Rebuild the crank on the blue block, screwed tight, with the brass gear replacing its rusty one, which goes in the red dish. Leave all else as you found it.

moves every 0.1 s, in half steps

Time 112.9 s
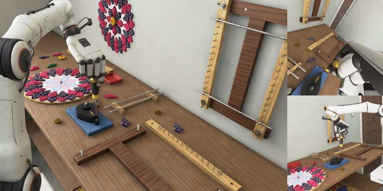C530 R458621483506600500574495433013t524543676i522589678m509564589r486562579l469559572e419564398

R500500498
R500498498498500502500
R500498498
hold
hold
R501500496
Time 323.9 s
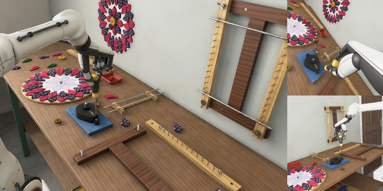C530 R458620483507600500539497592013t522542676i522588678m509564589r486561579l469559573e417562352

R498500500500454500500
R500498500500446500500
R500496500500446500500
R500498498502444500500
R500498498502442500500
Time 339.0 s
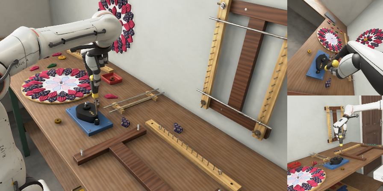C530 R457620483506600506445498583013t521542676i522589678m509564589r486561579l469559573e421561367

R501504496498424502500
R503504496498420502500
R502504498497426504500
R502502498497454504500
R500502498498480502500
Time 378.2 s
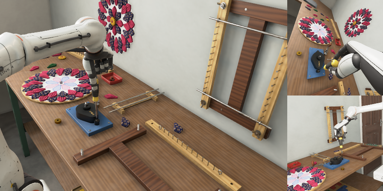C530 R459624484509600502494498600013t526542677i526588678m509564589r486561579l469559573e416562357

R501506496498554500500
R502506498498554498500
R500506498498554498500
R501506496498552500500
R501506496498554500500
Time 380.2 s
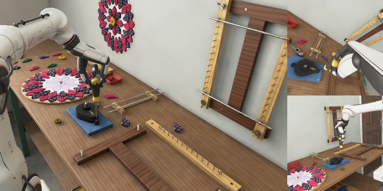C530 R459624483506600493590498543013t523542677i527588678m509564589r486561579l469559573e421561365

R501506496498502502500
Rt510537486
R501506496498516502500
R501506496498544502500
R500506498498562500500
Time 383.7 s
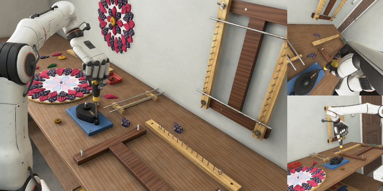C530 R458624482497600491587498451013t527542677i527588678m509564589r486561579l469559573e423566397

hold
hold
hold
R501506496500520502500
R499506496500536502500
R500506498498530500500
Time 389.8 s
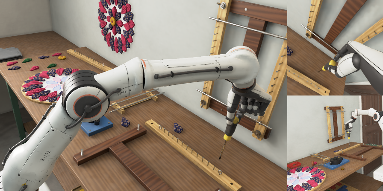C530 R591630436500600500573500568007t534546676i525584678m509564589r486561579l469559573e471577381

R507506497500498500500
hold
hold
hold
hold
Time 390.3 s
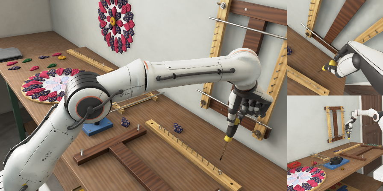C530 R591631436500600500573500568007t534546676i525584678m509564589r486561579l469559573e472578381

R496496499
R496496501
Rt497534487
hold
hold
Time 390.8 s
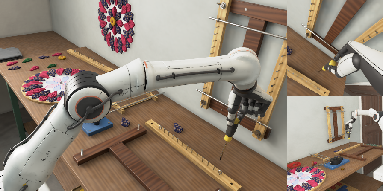C530 R591630437500600500573500568007t533546676i525584678m509564589r486561579l469559573e472578381

R500510498
R500522498
R500518498
R498514498
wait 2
Rt496527490i502472488m500500499l500501499
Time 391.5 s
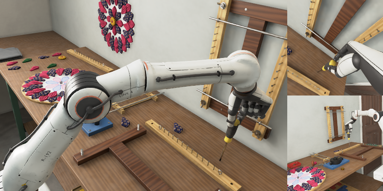C530 R592632437500600500573500568007t533546676i525584678m509564589r486561579l469559573e472578381

R501516496t495520494i500479492
R509520483t495514496i501485495
R519526468t495510498i502488497
R530532460t495507499i502490497
R537538459t490506498i501491497
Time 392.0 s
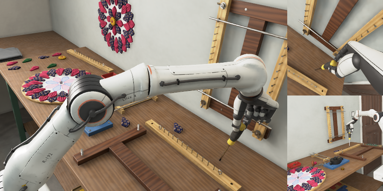C530 R596633431500600500573500568008t529546676i522586678m509564588r486561579l468560572e475580380

R539542459500498500500t493506499i501492498
R537542459t497506499i501492498
R537534457t501506499i501494498m500500501r500500501l501499501
R534536461
R525546469t502505499m500500502r500499502l501499501
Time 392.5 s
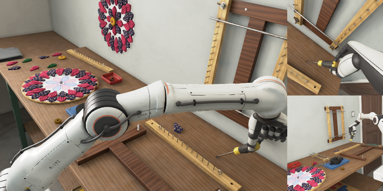C530 R606644420499600500572500569010t523544677i522587678m509564589r486561580l469559573e484588377

R515554482i500495499m500500502l501499501
R498554498m500500502r500499502l501499501
R486556512m500500502l501500501
R478556523t500504499m500500502l501500501
R476556523r500500501l501500501
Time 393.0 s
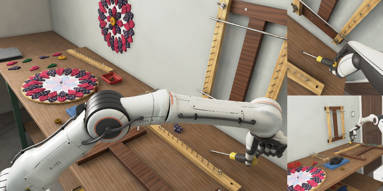C530 R606660420500600500572500569009t524545677i522587678m509563592r486560582l469558574e484587377

R477552519m500500502
R484546514
R491538509500502500500
R496528501
R498514500
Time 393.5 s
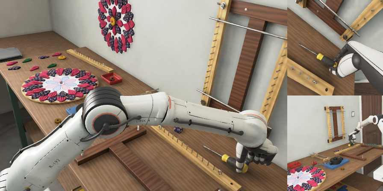C530 R603672424500600500573500569009t524545677i522587678m509563593r486560583l469558575e483586378

R498506500
hold
hold
hold
Rt502508498i501492498l500500501
Rt503512497i502488497m500500499r500500499l500500499
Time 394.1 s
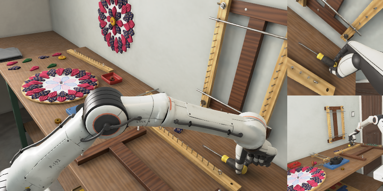C530 R603673424500600500573500569009t525545676i522587678m509563593r486560583l469558575e483587378

R504496501506500499500m500500497r499501498l500501498
R510496501514500500500t502513497i502488497m500501497r499501497
R516496500520502501500
R518498501524502500500m500500499l501501499
R520498501526502500500
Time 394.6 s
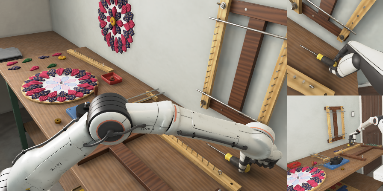C530 R606673425499599514573491568008t526546677i522587679m509564590r485561580l469559573e486589376

R522498501526502500500
R524498504526504500500
R522500503522504499500
R519500507516502498500t502512496i501487496m500500499r500501499
R517500507510502498500
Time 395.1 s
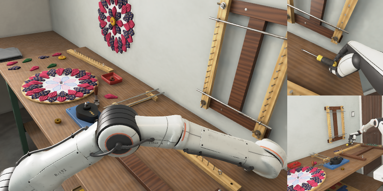C530 R612673427500594533575478563008t526546677i522587679m510564590r485561580l469560572e491595373

R510498503506502499500
R504498501
hold
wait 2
R498498502t501506498i501494498l500499500
Rt500501500i500499500l500500501
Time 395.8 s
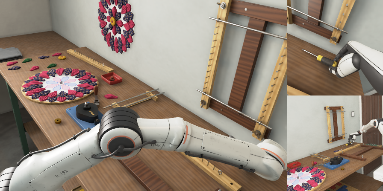C530 R614674428500593536575476562009t527546676i522587678m510564589r485561579l468559572e493597373

Rt500499500i500501500l500501500
Rt500499500i500502500l501500500
Rt500498500i500502500l501500500
Rt500498500i499502500
Rt498492500i499508499m500499506r500498505l501497503
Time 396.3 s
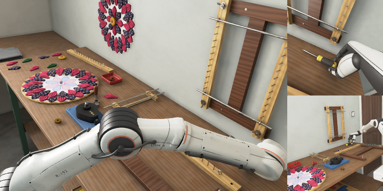C530 R614674428500593536575476562014t527542676i521590679m510563589r485561580l469560573e493597373

Rt496490500i499510499l500498504
Rt496493500i500507500m499499511r500497509l501497508
Rt497497500r500499506l501499505
Rm499501505r500501505
Rt498499500m500500503r500500503l501500502
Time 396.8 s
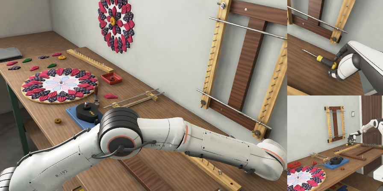C530 R614673428500593536575476562026t523534676i521600678m509562601r486559589l469556580e493597373

Rm500500503r500500503l501500502
Rt498499500m500500503r500499502l500500502
Rm500500503r500499502l500500502
hold
R496490497l501500502
R494474497t498499501
R485458494t500500501
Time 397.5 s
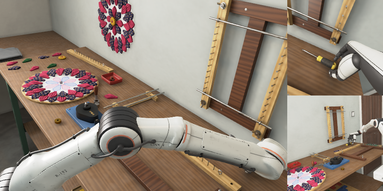C530 R614672428500593536575476562026t520533677i521600678m509561605r486557594l470556585e492596373

R473446490496500499500t501501500
R460442486490500500500
R449436486486500500500
R447440488484502502500
R453450489484502502500
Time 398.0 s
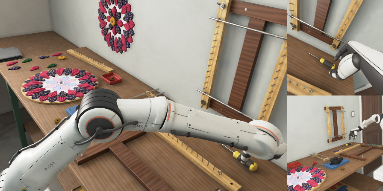C530 R604657424501596528576481562025t521534677i521600678m509561605r486557594l470556585e480583372

R465466493488500502500
R482484497
R494494499
R498498500
hold
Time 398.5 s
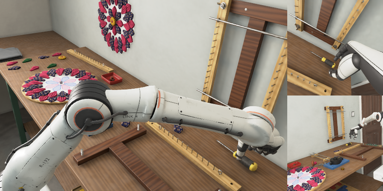C530 R599652423500597522576485563025t521534677i521600678m509561605r486557594l470556585e475579372

hold
R469490507494500499500
R439484517488500500500
R415474526486500500500
R407476526484500502500
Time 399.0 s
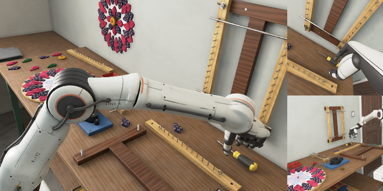C530 R586649426501599515576490564025t521534677i521600678m509561605r486557594l470556585e466573374

R401474527482500501500
R403474528482500501500
R413478525484500502500
R433482518486500502500
R460490510
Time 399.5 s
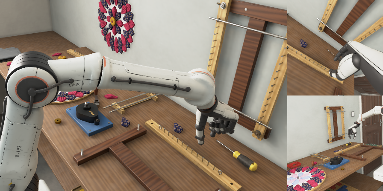C530 R566644431501600501577498564025t521534677i521600678m509561605r486557594l470556585e445565374

hold
hold
hold
hold
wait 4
Rt500498500i500502500
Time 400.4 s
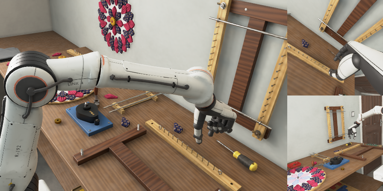C530 R564644432500600500577500564025t521534677i521600678m509561605r486557594l470556585e445564374

Rt500488502i499514502
Rt500471503i499531502
Rt500460499i500540498
Rt500465496i501531495
hold
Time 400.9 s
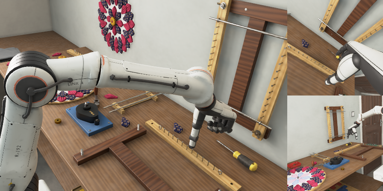C530 R564644432500600500577500564081t521498678i521639679m509562606r486557594l470556585e445564374

hold
hold
hold
hold
R482502513500502500500t500503501i500490502
R463506531500506500500t500508501i500484502
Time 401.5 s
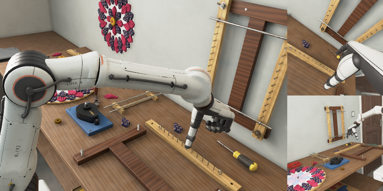C530 R562645434500600501577500563094t521486676i521641678m509562606r486557594l470556585e444564374

R454506540500506500500t500511501i500484501
R454506540500506500500t500512500i500488500
R454506538500506500500t500511500i500488500
R454506538500504500500t500512500i500488500
R454506538500504500500t500512500i500488499
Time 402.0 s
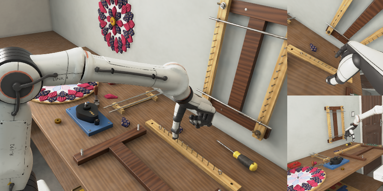C530 R549647445500600500581500559062t521506677i522618678m509562606r486557594l470556585e436562374

R454508540500506500500t500512500i500488491
R454508540500506500500t500511500i500488484
R456506540500506500500t501510497i502489482
R454508540500506502500t500509491i502491489
R454506540500506502500t501510482i501497495
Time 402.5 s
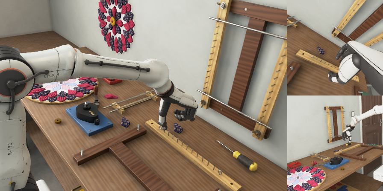C530 R537649456500600500584500554034t522525670i523598657m509562606r486557594l470556585e431562374

R454508540500504500500i500498498
R454506540500504500500t501508488i500499499
R454508538500506502500t501504495
R454508538502506502500t501503497
R456508538502506500500
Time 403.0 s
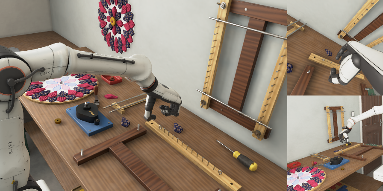C530 R525651467500600500587500549025t523534655i524598656m509562606r486557594l470556585e429561374

R456506538500506500500t500502500
R456506538500504500500t500503500i500499500
R456508538500504502500t501505499i501496499m500500497r500500498l500500498
R456508538500506502500t500502500i500499500m500500499r500499500l500499500
R456508538500506500500t500499501i500501501m500500501r500500501
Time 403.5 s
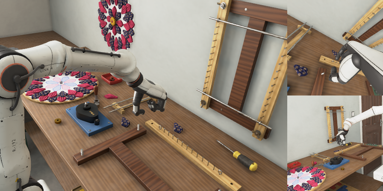C530 R513654478500600500590500544020t524538654i524596656m509562604r486557593l469555584e428562376

R454508540500506500500t500498501
R454508540
R456508538502504502500
R456508536502506502500
R456508536500506500500
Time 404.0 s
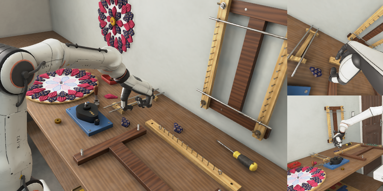C530 R501656489500600500592500539022t524536655i524597657m509562606r486557594l469555585e429562381

R456508538500506500500
R456508538500506502500
R456508538500506502500
R456508538500504500500
R456508538500504500500
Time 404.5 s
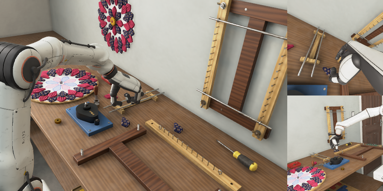C530 R488659500501600500594500534022t524536655i524597657m509562606r486557594l469555585e429564389

R456506538502506500500
R454508538502506502500
R454508538500504502500
R456508538500504500500
R456508538500506500500
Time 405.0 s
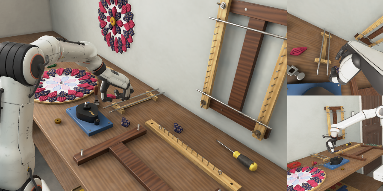C530 R477661510501600500596499529022t524536655i524597657m509562606r486557594l469555585e427567398

R456508536500506502500
R456508536502506502500
R458506536502506500500
R456506538500504500500
R456510538500504500500
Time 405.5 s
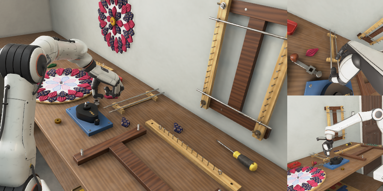C530 R464664522500600500597500523022t524536655i524597657m509562606r486557594l469555585e425571408

R456514538500506500500
R456518536502506502500
R456520536502504502500
R458520536500504500500
R461520532500504500500
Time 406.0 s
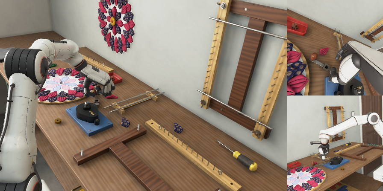C530 R453669532500600500598500519022t524536655i524597657m509562606r486557594l469555585e421579420

R470516526502504500500
R482508513
hold
R500498498
hold
hold
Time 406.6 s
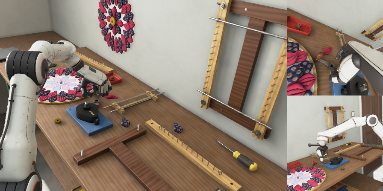C530 R449671536500600500599500517022t524536655i524597657m509562606r486557594l469555585e420582424

R500498498
R498498500
hold
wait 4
R503498496
hold
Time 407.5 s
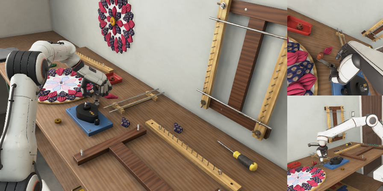C530 R449671536500600500599500517022t524536655i524597657m509562606r486557594l469555585e420582424

hold
hold
R500512500500498500500
R499526504500494500500
R499532504500494500500
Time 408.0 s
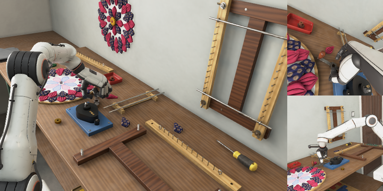C530 R449675536500600500598500519022t524536655i524597657m509562606r486557594l469555585e420583425

R500528502500496500500
R500526498
R500522498
R500510498
hold
hold
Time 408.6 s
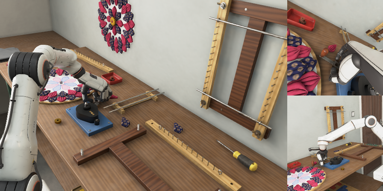C530 R449681537500600500598500521022t524536655i524596656m509562606r486557594l469555585e420584426

Rt500506500i500496501
hold
Ri500495500
Rt500497499i500495500
Ri500495500
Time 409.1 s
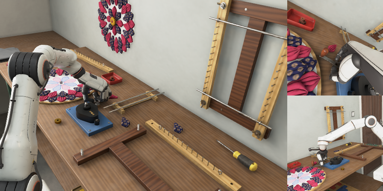C530 R449681537500600500598500521015t524540654i525591656m509561606r486557594l469555585e420584426

Rt500497500i500496501
Ri500496500
Rt501507498i501496498m500500499r500500498l501501499
Rt502516495i502488494m500500496r500500496l501501497
Rt503523491i504482490m500499495r500500496l501501496
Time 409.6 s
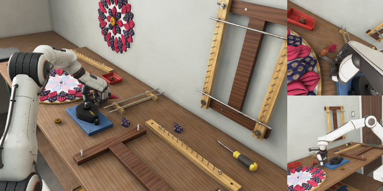C530 R449681537500600500598500521011t524542653i525586655m509561604r486557592l470556583e420584426

Rt502523490i504480489m500500495r500500496l501501496
Rt502524490i504478489m500500495r500500496l501501496
Rm500500496r500500496l501501497
Ri503477488m500500496r500501496l500501497
Rt503523490i501477487m500500496r500501496l500501497
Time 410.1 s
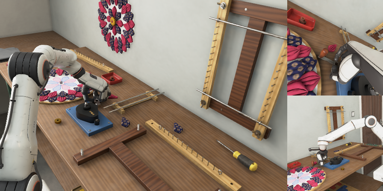C530 R449681537500600500598500521009t524544654i529587656m509561596r486558585l470557577e420584426

Rm500500496r500501496l500501497
R501492496m500501496r499501496l500501497
R501476496
R501458494m500502498r499502498l500501498
R500446490500496500500
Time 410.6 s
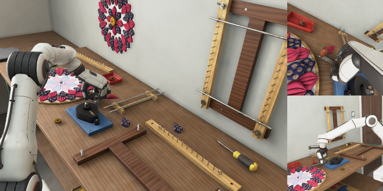C530 R449675536500600500598500521010t524544654i525587656m509563590r486560580l469559573e420583425

R497446481500492500500
R495452469502486500500
R492460458502482500500
R493460454500482500500
R493462454500482500500
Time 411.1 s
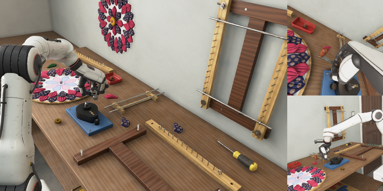C530 R447664527500600500594500535011t524544654i525587656m509564590r485560580l469560572e420573412

R493464452500482500500
R493466452500482500500
R493468452500480502500
R493470450500480502500
R493474450500480500500
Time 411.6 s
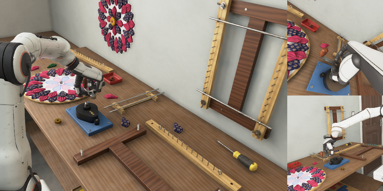C530 R445656514500600500586500552011t524544654i525587656m509564590r485560580l469560572e421565394

R492480448500478500500
R492488446500478500500
R493496452500480502500
R494508463500486502500
R498512475500492500500
